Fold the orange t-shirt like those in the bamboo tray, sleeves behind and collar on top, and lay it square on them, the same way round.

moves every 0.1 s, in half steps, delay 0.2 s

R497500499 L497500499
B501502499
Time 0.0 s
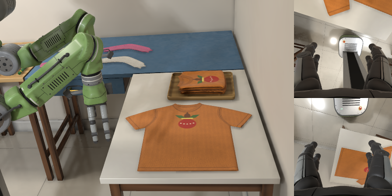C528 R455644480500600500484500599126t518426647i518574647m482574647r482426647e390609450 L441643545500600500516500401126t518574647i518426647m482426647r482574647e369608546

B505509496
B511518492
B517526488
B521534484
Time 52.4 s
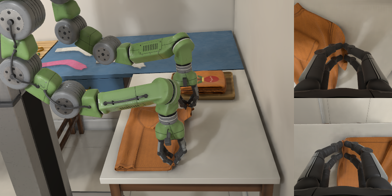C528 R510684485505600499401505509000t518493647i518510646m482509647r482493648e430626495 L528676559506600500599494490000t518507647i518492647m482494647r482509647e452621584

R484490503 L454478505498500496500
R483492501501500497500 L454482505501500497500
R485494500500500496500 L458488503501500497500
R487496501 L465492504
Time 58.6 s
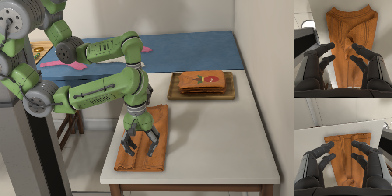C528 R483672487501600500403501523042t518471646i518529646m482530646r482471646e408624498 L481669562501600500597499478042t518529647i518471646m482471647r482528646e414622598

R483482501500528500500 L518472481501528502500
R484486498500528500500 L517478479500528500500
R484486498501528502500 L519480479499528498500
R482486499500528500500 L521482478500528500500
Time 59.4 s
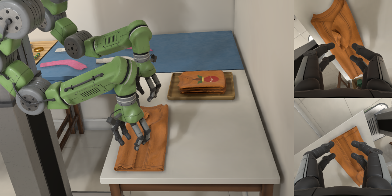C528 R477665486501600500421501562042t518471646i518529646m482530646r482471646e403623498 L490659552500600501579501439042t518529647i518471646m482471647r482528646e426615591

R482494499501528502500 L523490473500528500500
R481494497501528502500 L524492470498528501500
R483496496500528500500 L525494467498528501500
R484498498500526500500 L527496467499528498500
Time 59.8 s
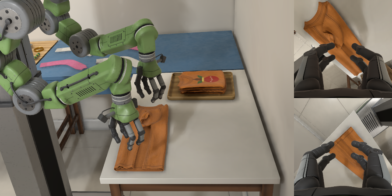C528 R473664485500600500436500577042t518471646i518529646m482530646r482471646e400623499 L495657546500600501564501423042t518529647i518471646m482471647r482528646e433612586

R484498498500524500500 L528496468499526498500
R488498498500516500500 L515496480499516498500
hold
L498498501
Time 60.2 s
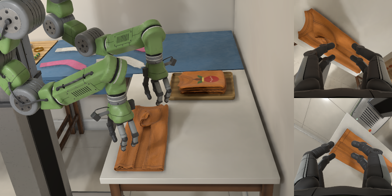C528 R470663485500600500450500587042t518471646i518529646m482530646r482471646e398624500 L501656540500600501550501413042t518529647i518471646m482471647r482528646e438611582

hold
hold
hold
hold
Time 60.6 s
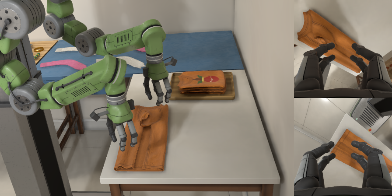C528 R470663485500600500451500587042t518471646i518529646m482530646r482471646e398624500 L501656539501600500549500413042t518529647i518471646m482471647r482528646e439611582

L496500502
hold
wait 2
R496502502500504500500 L499502507500504500500t500494500i500505500m500506500r500495500
R496506502501510497500 L498504516501508497500t500488500i500511500m500511500r500489500
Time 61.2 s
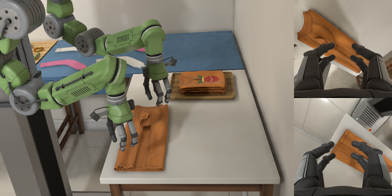C528 R470663485500600500451500587042t518471646i518529646m482530646r482471646e398624500 L501656540501600500549500413042t518529647i518471646m482471647r482528646e438611582

R495508504501514497500 L500510524500512496500t500487500i500511500m500512500r500489500
R493512505501518497500 L498516529499516494500t500494500i500510500m500510500r500490500
R492514506503522497500 L496522532500520491500t500496500i500504500m500505500r500495500
R492516506503524497500 L496526532502522490500i500501500m500502500r500499500
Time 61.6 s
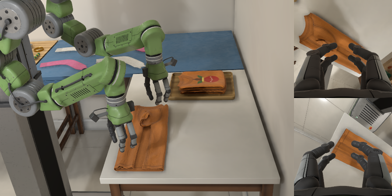C528 R470665485501600500458500591042t518471646i518529646m482530646r482471646e396626500 L501658543503600500543499410021t518517647i518481646m482481647r482519646e435612585

R492518506502524495500e483506505 L496530532502522490500t500493498i500505498m500506498r500495498
R493516505502524495500e480504504 L496534530500520491500t500499500i500502500m500501500r500499500
R493516505503526497500 L496538530501520493500m500501500e469512520
R493516505503526497500 L495538528501522493500
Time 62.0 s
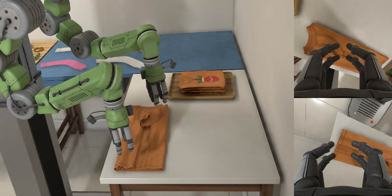C528 R468669486505600502475499597042t518471646i518529646m482530646r482471646e393628501 L501664550510600500528497404012t518513646i518485646m482486646r482514646e429617590

R493516505502524495500 L496540526500522491500t500501500
R492516506502524495500 L494544522502520490500
R492516506501522497500 L494544520502518490500
R495514504501520497500 L492544517501516493500
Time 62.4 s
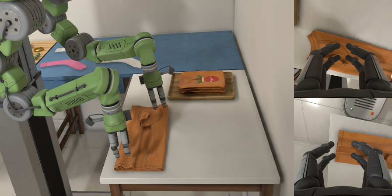C528 R468672487508600502492498600042t518471646i518529646m482530646r482471646e390630502 L500672555515599499513497401013t518515647i518485646m482486646r482515646e424619593

R497510503501516497500 L492536512502512495500
R497506503501510497500 L493526509502508495500
R497504503502506499500 L490514507
L484504503499502498500
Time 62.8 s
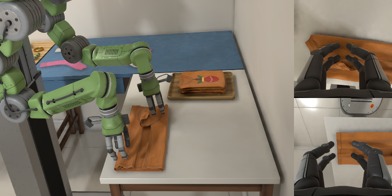C528 R467675488510599502507497600042t518471646i518529646m482530646r482471646e387631502 L499682559520598499501498400013t518515647i518485646m482486646r482515646e419622596

L475502502
L471500504
L469500503
L469500503
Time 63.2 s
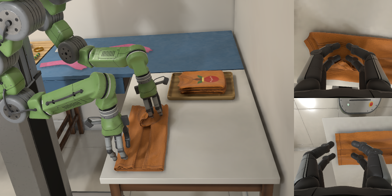C528 R466676488511599502510497599042t518471646i518529646m482530646r482471646e386632502 L495684560521598498499498400013t518515647i518485646m482486646r482515646e413622599

L469500503
L469500503
L469500503
Re500498500 L467500504e479508516
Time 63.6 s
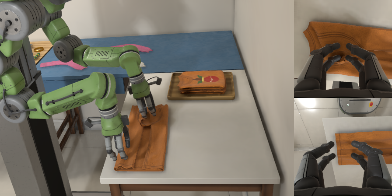C528 R466676488511599502510497599042t518471646i518529646m482530646r482471646e386632502 L489684561521598498499498400013t518515647i518485646m482486646r482515646e409622601

Re500496500 L469498503e479514518
L471496504
L473490503
L478484501
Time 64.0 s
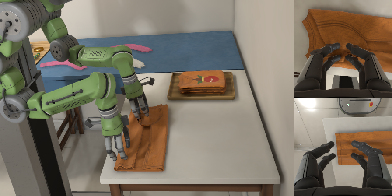C528 R466676488511599502510497599042t518471646i518529646m482530646r482471646e386631502 L482683561522598498499498400013t518515647i518485646m482486646r482515646e405623605

L487474501
L494468501
L497478499
hold
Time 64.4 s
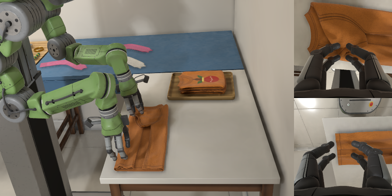C528 R466676488511599502510497599042t518471646i518529646m482530646r482471646e386631502 L478680562521598498499498400013t518515647i518485646m482486646r482515646e402621608

hold
hold
hold
Rt500499500i500501500r500499500e496488502 L506496493501500502500t500503500i500497500m500496500r500503500
L513490484502502504500t500509500i500491500m500491500r500508500
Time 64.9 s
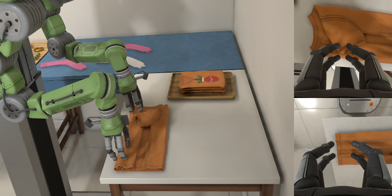C528 R466676488511599502510497599042t518471646i518529646m482530646r482471646e386631502 L477677561521598498499498400013t518515647i518485646m482486646r482515646e402621608

Re498494501 L518484472501502506500t500514500i500486500m500486500r500514500e537510475
L524480461501502508500t500513500i500486500m500486500r500513500
L528478453501502508500
L529478450500502509500m500495500
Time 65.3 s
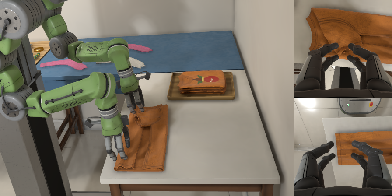C528 R466676489511599502510497599044t518470646i518530646m482530646r482470646e386629502 L480675557518598499498499400033t518525647i518476646m482476646r482524646e410621602

L529480450500504511500r500502500
L525482448500504511500
L523486447502502510500
L521490447501502508500
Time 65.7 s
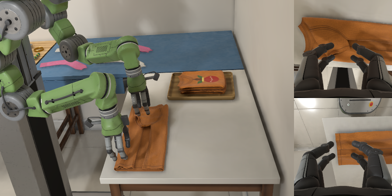C528 R466676488511599502510497599044t518470646i518530646m482530646r482470646e386629502 L486671547511599499496500400045t518531647i518469646m482469646r482530646e419620595

L518494446499502507500
L514498446499502507500
L510500443501502506500
L509502441502502506500
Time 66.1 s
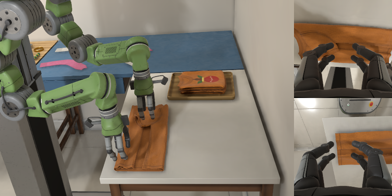C528 R467676488511599502510497599044t518470646i518530646m482530646r482470646e386629502 L490669535504600500494501400046t518531647i518469646m482469646r482530646e430618585

L510504439502502504500
L510504439500502504500
L509506440500502504500
L506508439500502504500
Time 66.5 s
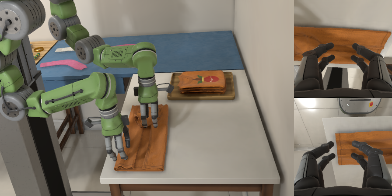C528 R467676488511599502510497599044t518470646i518530646m482530646r482470646e386629502 L493670520499600502492502400046t518531647i518469646m482469646r482530646e441615572

R498502501 L504508439501500506500
R498504501 L505508441500500504500
R498506501 L501510443500502504500
R498508501 L500512445500502504500
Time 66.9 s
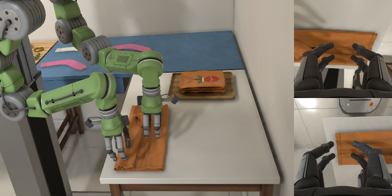C528 R466676488511599502510497599044t518470646i518530646m482530646r482470646e386630502 L495672507494600504492504400046t518531647i518469646m482469646r482530646e448612561

R499512503 L497514449500500504500
R497514503 L496518451499500503500
R496512502 L495524459
R496510502 L494528466
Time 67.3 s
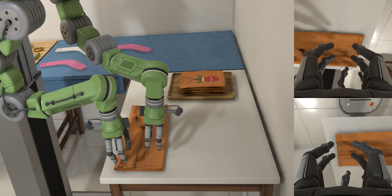C528 R467678488511599502510496599044t518470646i518530646m482530646r482470646e386630502 L495675496491599505491504401046t518531647i518469646m482469646r482530646e452609553

R497508503 L495526474
R499504503 L497518484
L497508493
R499500503 L497502499
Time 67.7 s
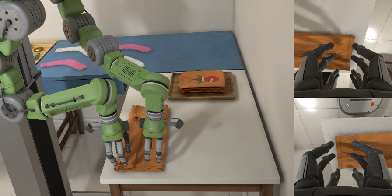C528 R466681488511599502510496599044t518470646i518530646m482530646r482470646e385630502 L494681487490599505490504401046t518531647i518469646m482469646r482531646e455607545

hold
hold
R498502501 L499502503
R498506501 L499506503
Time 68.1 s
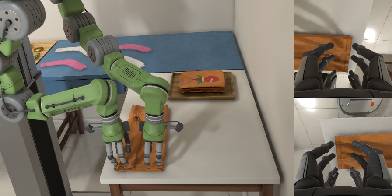C528 R466682488511599502510496599044t518470646i518530646m482530646r482470646e385631502 L494682486490599505491504401046t518531647i518469646m482469646r482530646e455607545

R499510503 L499510503
R499514503 L499514503
R499516503 L499516503
R500518504 L499516503
